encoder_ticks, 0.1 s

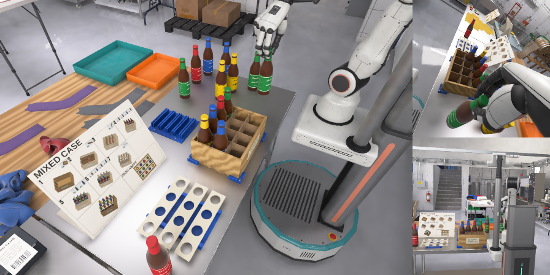R joints 23 -17 122 7 97 -130, 392 3 336, -2 0 -100, 34 94 -1, 20, tips 22 48 175, 34 89 178, 9 89 177, -15 61 80, -31 60 73. Torso joints 521. Base. Camera 137 1034 859, 34 -61 -71, -88 -48 0
2304,1850,3433,2130,3156,571,20,22,48,175,34,89,178,9,89,177,-15,61,80,-31,60,73,521,0,0,2048

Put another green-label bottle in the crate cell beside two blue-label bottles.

2217,1812,3439,2186,3079,719,5,24,75,165,32,75,173,8,75,172,-15,61,80,-30,59,73,522,0,0,2048
